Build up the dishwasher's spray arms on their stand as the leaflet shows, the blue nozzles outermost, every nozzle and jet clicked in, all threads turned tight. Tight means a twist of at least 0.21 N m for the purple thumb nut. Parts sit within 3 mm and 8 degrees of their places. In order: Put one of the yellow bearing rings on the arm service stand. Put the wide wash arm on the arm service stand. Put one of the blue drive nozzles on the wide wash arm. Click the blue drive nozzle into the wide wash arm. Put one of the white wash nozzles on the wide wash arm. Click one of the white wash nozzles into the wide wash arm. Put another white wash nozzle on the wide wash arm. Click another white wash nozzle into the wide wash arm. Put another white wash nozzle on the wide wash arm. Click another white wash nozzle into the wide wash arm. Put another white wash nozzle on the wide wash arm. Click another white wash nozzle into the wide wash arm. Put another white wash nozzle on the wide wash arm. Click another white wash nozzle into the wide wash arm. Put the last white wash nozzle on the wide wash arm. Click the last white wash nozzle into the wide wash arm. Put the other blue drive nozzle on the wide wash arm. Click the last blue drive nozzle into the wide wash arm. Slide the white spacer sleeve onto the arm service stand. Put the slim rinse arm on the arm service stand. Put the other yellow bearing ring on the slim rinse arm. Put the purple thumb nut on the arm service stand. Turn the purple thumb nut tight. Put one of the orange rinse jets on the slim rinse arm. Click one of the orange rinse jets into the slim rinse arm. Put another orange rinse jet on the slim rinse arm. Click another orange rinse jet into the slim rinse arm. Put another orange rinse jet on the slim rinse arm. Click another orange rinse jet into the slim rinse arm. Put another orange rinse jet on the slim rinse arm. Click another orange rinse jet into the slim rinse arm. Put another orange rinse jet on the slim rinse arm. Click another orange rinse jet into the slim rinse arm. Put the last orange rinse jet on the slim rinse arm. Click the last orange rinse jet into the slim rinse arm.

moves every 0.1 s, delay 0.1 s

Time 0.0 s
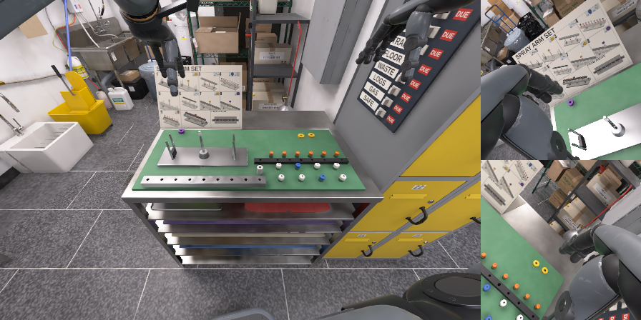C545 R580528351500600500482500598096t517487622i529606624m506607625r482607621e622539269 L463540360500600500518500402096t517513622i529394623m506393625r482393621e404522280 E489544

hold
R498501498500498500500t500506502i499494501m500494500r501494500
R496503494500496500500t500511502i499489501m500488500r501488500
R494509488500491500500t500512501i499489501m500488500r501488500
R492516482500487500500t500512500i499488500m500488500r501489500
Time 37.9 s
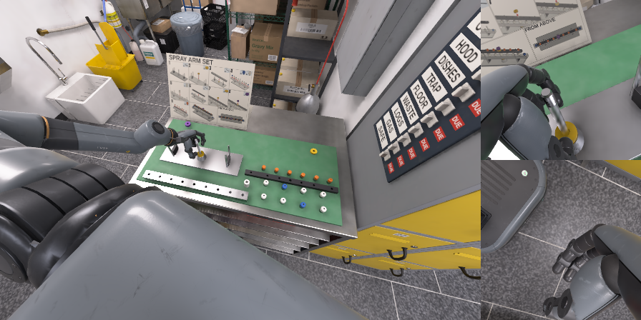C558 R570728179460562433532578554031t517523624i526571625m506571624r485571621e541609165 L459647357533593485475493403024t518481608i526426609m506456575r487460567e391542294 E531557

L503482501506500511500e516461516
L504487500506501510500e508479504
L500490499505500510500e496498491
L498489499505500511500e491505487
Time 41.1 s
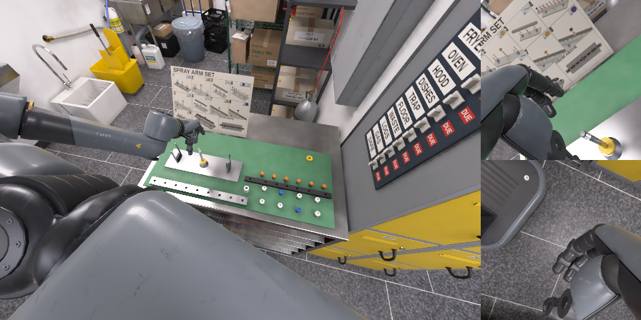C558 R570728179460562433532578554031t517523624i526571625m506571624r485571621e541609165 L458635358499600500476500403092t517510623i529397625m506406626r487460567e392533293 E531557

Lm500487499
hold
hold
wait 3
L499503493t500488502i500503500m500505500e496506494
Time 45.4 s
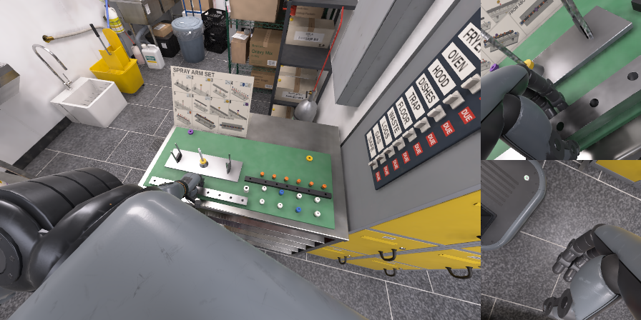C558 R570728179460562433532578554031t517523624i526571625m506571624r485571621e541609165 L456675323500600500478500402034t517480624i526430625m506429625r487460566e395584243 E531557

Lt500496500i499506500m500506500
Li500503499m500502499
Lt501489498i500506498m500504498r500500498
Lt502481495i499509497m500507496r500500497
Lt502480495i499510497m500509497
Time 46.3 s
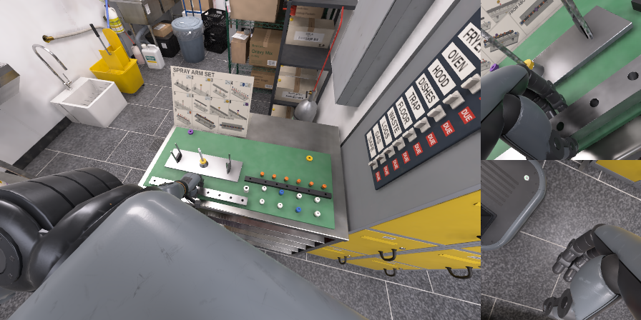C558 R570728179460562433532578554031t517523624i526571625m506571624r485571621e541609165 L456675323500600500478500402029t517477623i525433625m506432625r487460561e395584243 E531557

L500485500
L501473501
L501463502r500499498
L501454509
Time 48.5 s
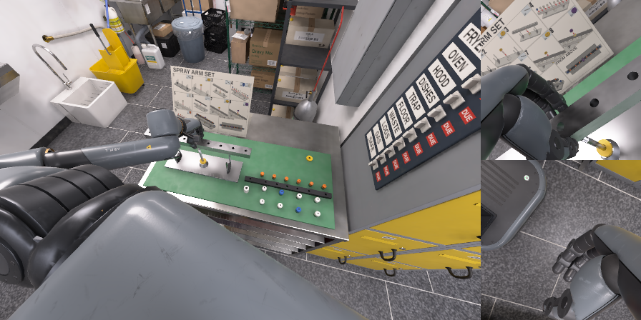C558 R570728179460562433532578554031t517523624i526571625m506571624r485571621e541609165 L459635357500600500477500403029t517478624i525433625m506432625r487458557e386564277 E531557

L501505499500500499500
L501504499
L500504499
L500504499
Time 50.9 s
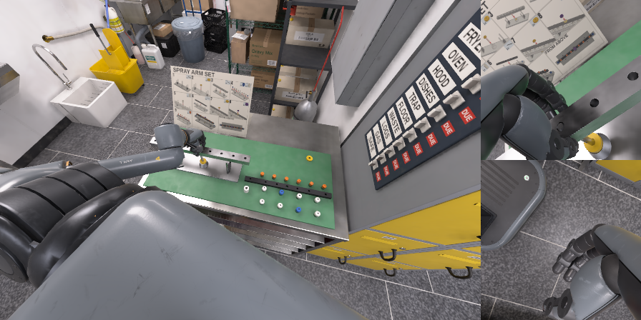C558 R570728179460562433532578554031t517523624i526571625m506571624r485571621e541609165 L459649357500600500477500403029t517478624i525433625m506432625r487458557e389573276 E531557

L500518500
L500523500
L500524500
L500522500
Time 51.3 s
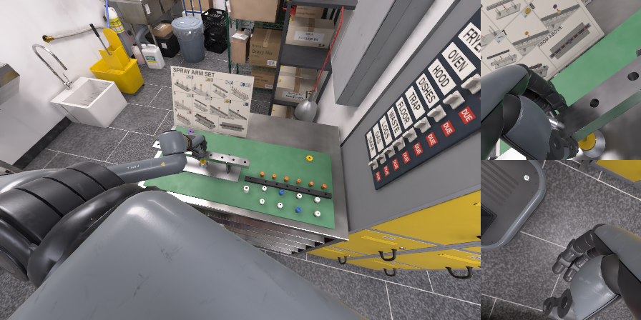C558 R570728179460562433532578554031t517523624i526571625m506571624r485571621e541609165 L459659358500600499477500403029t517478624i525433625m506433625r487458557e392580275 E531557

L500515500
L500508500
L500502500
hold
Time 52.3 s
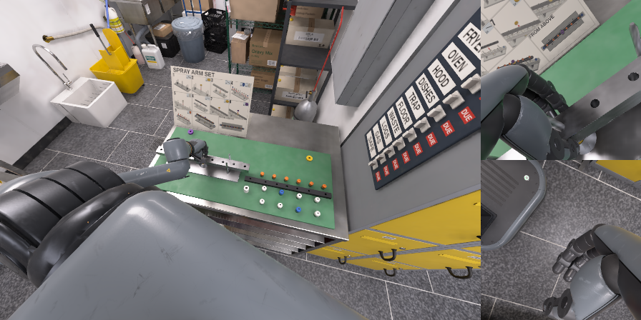C558 R570728179460562433532578554031t517523624i526571625m506571624r485571621e541609165 L459665358501600500477500403033t517480624i525431625m506431625r487458557e394584275 E531557

Lt500502500i500497500m500497500
Lt500504500i501494500m500495500r500501504
Lt500502500r500502506
Lt500499500r500502506
Li500500499r500501505
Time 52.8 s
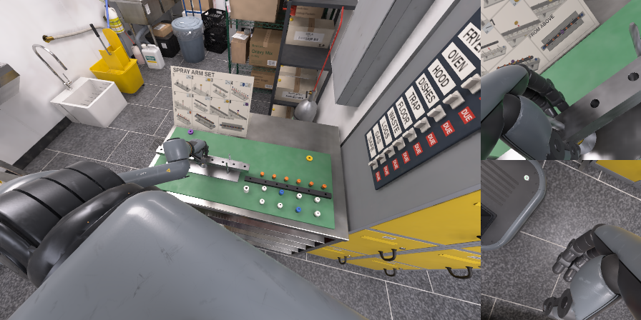C558 R570728179460562433532578554031t517523624i526571625m506571624r485571621e541609165 L459665358500600500477500403041t517483624i526425625m506426625r487460561e394584275 E531557

Lr500500504
hold
hold
L500499500
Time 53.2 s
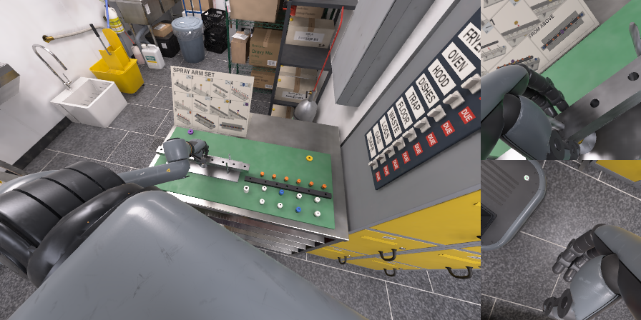C558 R570728179460562433532578554031t517523624i526571625m506571624r485571621e541609165 L459665358500600500477500403039t517481624i526426624m506426625r487460566e394584275 E531557

L500494500
L500486499
L500474500
L501461500e488471506
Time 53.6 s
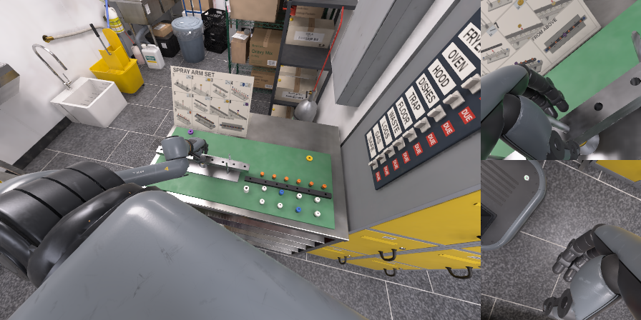C558 R570728179460562433532578554031t517523624i526571625m506571624r485571621e541609165 L459659358501600500477500403039t517481624i526426624m506426625r487460566e392580275 E531557

L503456499500501500500
L507461496
L515473491500503500500
L527489485500505500500
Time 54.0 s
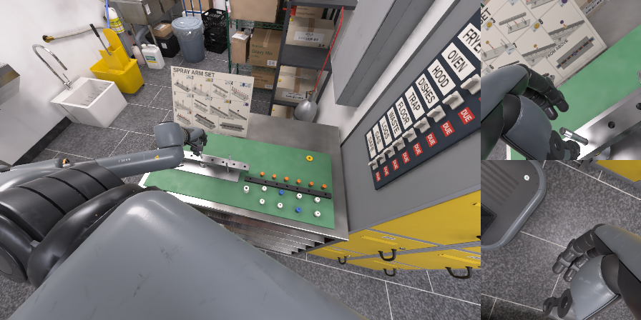C558 R570729179460562433532578554031t517523624i526571625m506571624r485571621e541609166 L463643356501600500475500403039t517481624i526426624m506426625r487460566e388570277 E531557

L538502480500507500500e507511513
L545508476500509500500e511519514
L547510475500510500500
L548510473499510500500
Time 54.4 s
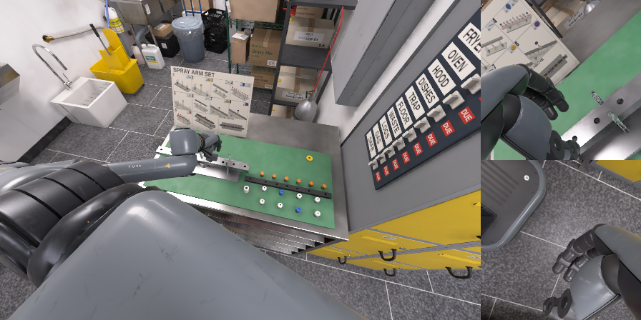C558 R570728179460562433532578554031t517523624i526571625m506571624r485571621e541609165 L481645346500600500463500407039t517481624i526426624m506426625r487460566e392578282 E531557

L548510473499509500500
L548510473500509500500
L547511474500509500500
L548511474500510499500e528529510
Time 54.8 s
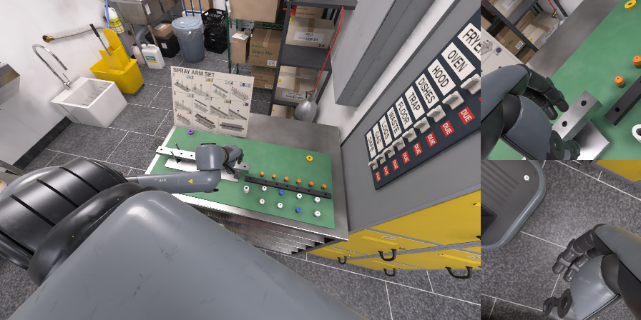C558 R570729179460562433532578554031t517523624i526571625m506571624r485571621e541609166 L502650334500600500451500413039t517481624i526426624m506426625r487460566e403593286 E531557

L548511473500510499500e530527510
L548510473500509500500
L548510474499509500500
L548510473499510499500
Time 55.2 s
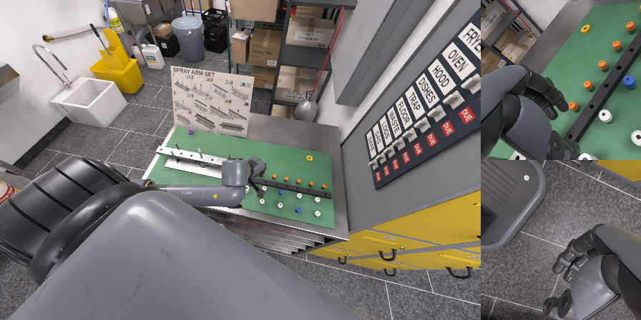C558 R570728179460562433532578554031t517523624i526571625m506571624r485571621e541609165 L523654322500600500439500421039t517481624i526426624m506426625r487460566e418605289 E531557

L547511473500510499500
L547511474500509499500e539517506
L548510474500509500500
L548510474500509500500
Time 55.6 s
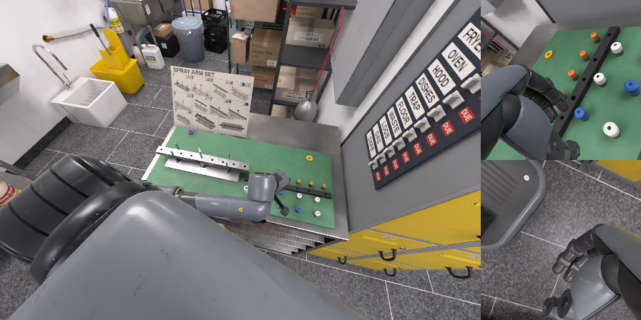C558 R570728179460562433532578554031t517523624i526571625m506571624r485571621e541609165 L544659311500600500428500430039t517481624i526426624m506426625r487460566e435612291 E531557

L545510475500509499500
L540510477500508499500
L529511483500506499500
L516514491499504499500e514501501
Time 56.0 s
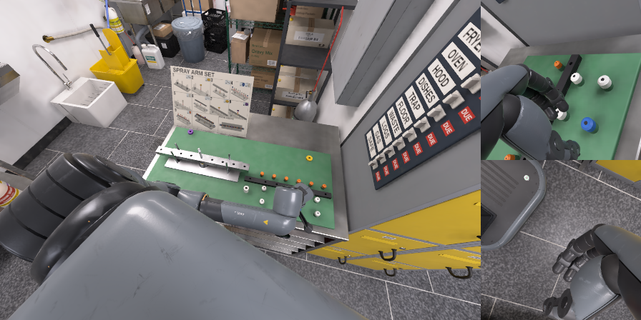C558 R570728179460562433532578554031t517523624i526571625m506571624r485571621e540609165 L560663301500600501421500439039t517481624i526426624m506426625r487460566e450616291 E531557

L506512497e506499502
L501506500
hold
hold
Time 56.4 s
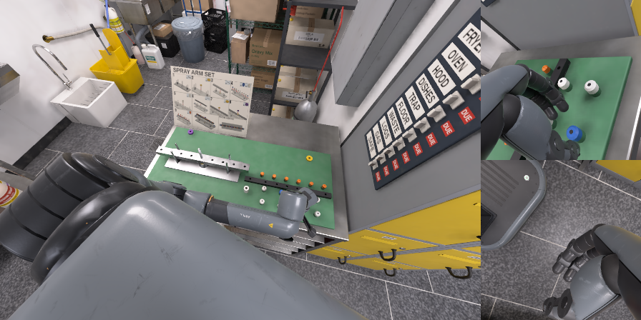C558 R570728179460562433532578554031t517523624i526571625m506571624r485571621e541609165 L562667300500600500420500441039t517481624i526426624m506426625r487460566e452616291 E531557

hold
L500507502t500494500i500505501m500506500
L499514503t500488500i499510501m500512500
L499517502t500488500i499512500m500513500
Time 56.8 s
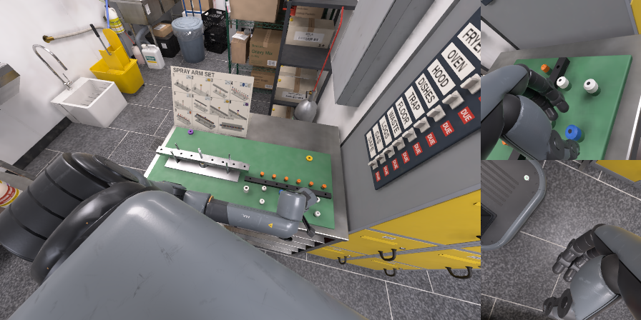C558 R570728179460562433532578554031t517523624i526571625m506571624r485571621e541609166 L562670301500600500420500440029t517476624i526430625m506431625r487460566e451616291 E531557

L500516500t500496499i500504499m500503499
L500510500t501487496i499508497m500507497r500500499
Lt500496500i500503500m500503500r500500501
Lt501492498i500505499m500505499r500500499
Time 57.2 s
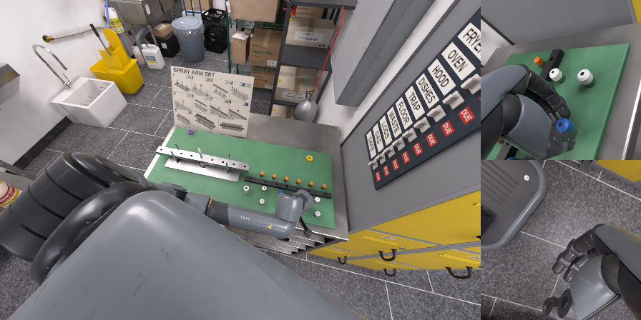C558 R570728179460562433532578554031t517523624i526571625m506571624r485571621e541609166 L562674301500600500420500441013t517468623i525438624m506439624r487460566e452617290 E531557

Lt502481493i499510497m500509496r500500497
Lt503477491i499511496m500510495
Lt502481493i499510497m500509496r500500497
L500500500t502481493i499511496m500510496r500500497
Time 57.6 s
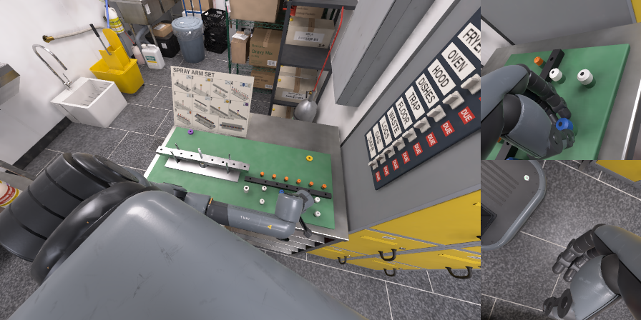C558 R570728179460562433532578554031t517523624i526571625m506571624r485571621e541609166 L562674301501600500420500440011t517466623i525439624m506440624r487460563e452617290 E531557

hold
Lt501486495i499508497m500507497r500500497
L500499500t501487496i499508498
L500493500t501487496i499507498m500506498r500499497
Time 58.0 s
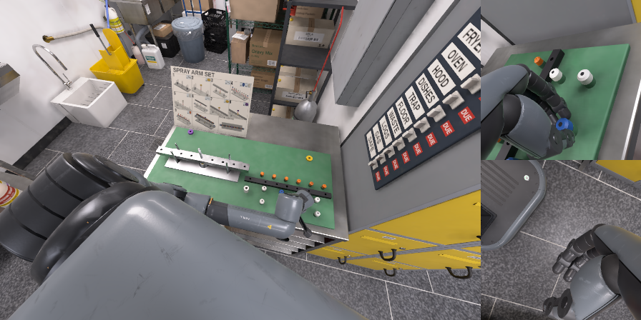C558 R570728179460562433532578554031t517523624i526571625m506571624r485571621e541609165 L562674301501600500420500440011t517467623i525439624m506440624r487460560e452617290 E531557

L498487501500499500500t501487496
L492486507500497500500t501488497
L483489514500494501500r500499499
L473489522500490501500t501489497i500506498e478496503
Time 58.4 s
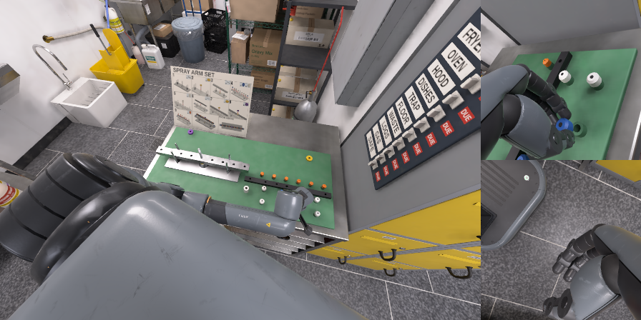C558 R570729179460562433532578554031t517523624i526571625m506571624r485571621e541609166 L558669304500600500423500437012t517467623i525439624m506440624r487459557e448616290 E531557

L465487528500487500500m500505498r500499499
L460486532500486500500r500499499
L459485533501485500500t502488496m500506497
L459485533501485500500t502487496i499507498e472491499
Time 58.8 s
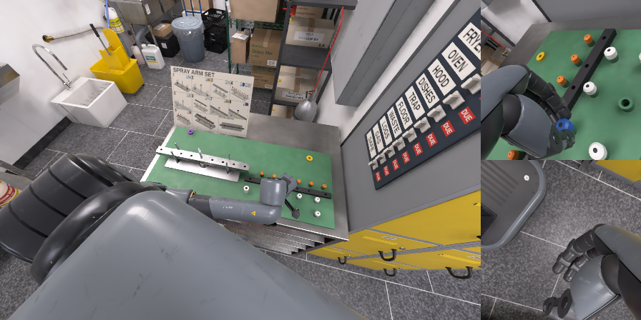C558 R570728179460562433532578554031t517523624i526571625m506571624r485571621e541609165 L542662317501600500437500422012t517467623i525439624m506440624r486457556e436613289 E531557

L459485533500485501500t502486496m500507497
L459485534500485501500t501486495
L460485534500485500500i499508497
L460485533500485500500
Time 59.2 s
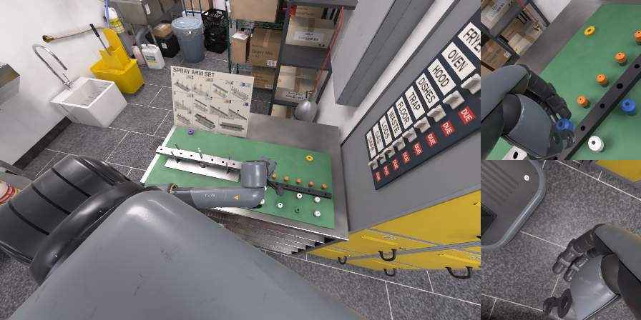C558 R570728179460562433532578554031t517523624i526571625m506571624r485571621e541609165 L524656332501600500456500410011t517467623i525439624m506440624r486457556e424609288 E531557

L461486532500485501500e481489500
L465488528501487501500i499507498e484489501
L473492523501490501500t502483494i499509497m500508496
L483501514500494501500t502485495i499508498m500507497
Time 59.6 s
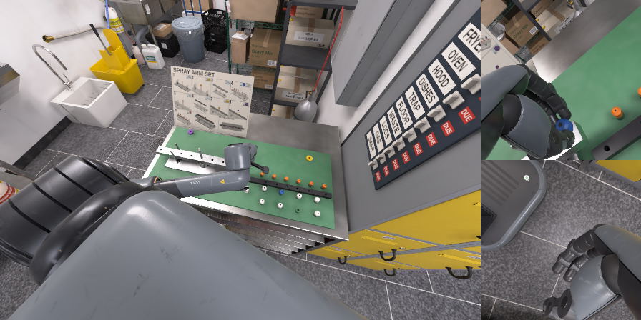C558 R570728179460562433532578554031t517523624i526571625m506571624r485571621e541609165 L509651344500600500474500403011t517467623i525439624m506440624r486457556e418605288 E531557

L492509506500497500500t502488496i499507498m500506497
L497508502m500506498
Lt502488497
hold
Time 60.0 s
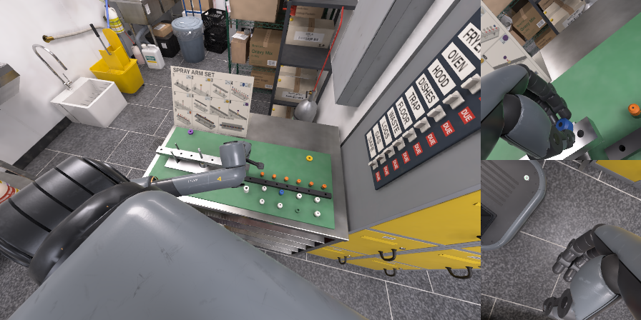C558 R570728179460562433532578554031t517523624i526571625m506571624r485571621e541609166 L507654346501600500477500403011t517467623i525439624m506440624r486457556e417605287 E531557

hold
L503507496503500499500
L504512494506500497500t501490497i500506498m500505498
L502512496
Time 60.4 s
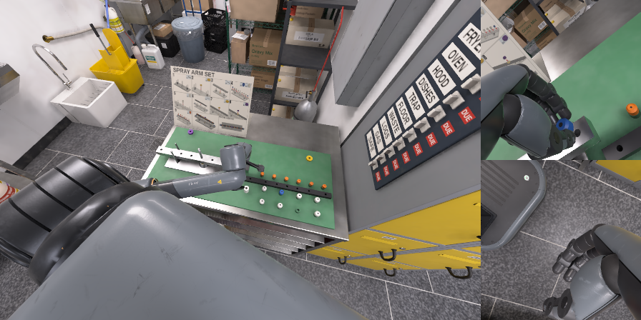C558 R570728179460562433532578554031t517523624i526571625m506571624r485571621e541609165 L508656344502600504477505403012t517467623i525439624m506440624r486457556e417606284 E531557

L500509500t501491497i500505498m500504498
L500509502
L500510501
L500507500t501488496i500506498m500505498
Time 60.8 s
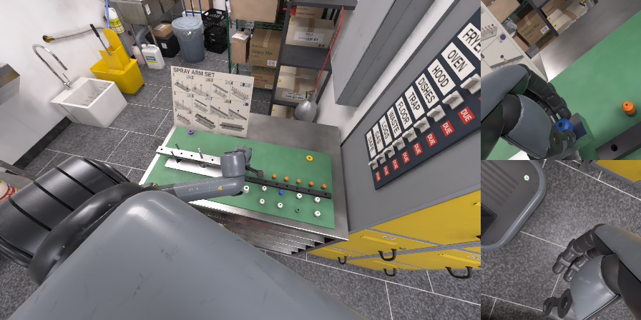C558 R570728179460562433532578554031t517523624i526571625m506571624r485571621e541609166 L508660345503600506477506403012t517468623i525439624m506440624r486457556e417606284 E531557

Lt502482494i499508498m500507497
Lt502478492i499511497m500509496
Lt502477491i499512496m500511495
Lt502483494i499509497m500508497
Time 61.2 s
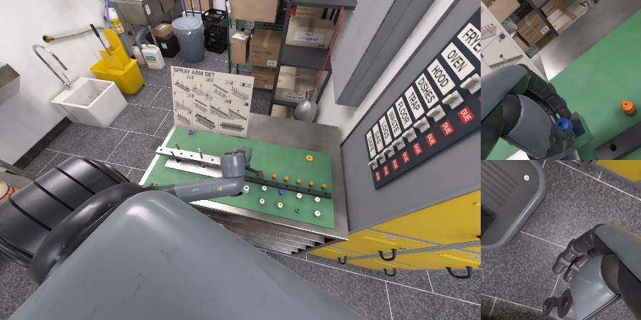C558 R570729179460562433532578554031t517523624i526571625m506571624r485571621e541609166 L508660345503600506477506403010t517467623i525439624m506441624r486457556e417606284 E531557

L499502500t501494499i500503499m500503499
L499499500t500501500i500499500m500499500
L500495500t500502500i500499500m500499500
L500491500t500502500i500498500m500498500
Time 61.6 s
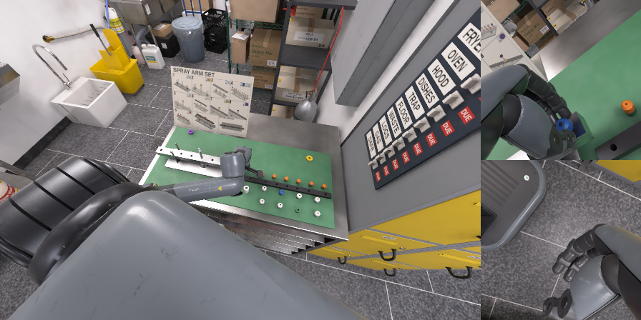C558 R570728179460562433532578554031t517523624i526571625m506571624r485571621e541609165 L508659345503600505477506403014t517469623i525437625m506439624r486457556e417606283 E531557

Lt500502500i500498500m500498500
L499497500
Li500498500m500497500r500501504
Lt500502500m500497500r500503506
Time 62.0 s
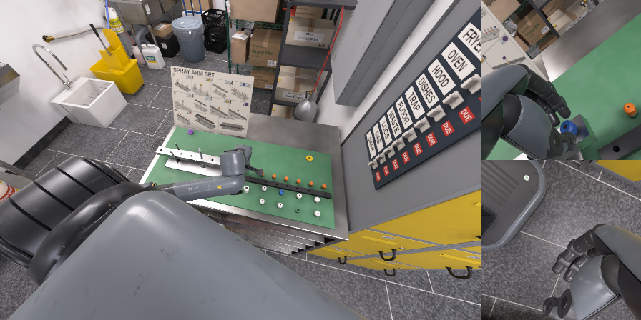C558 R570728179460562433532578554031t517523624i526571625m506571624r485571621e541609166 L508657345503600505477506403018t517471623i525435625m506437624r486457557e417606284 E531557

Lt500499500i500503500m500502500r500502510
Lt500497500i500504500
Li500505500m500504500
Lt500497501i500505500m500504501r500500501
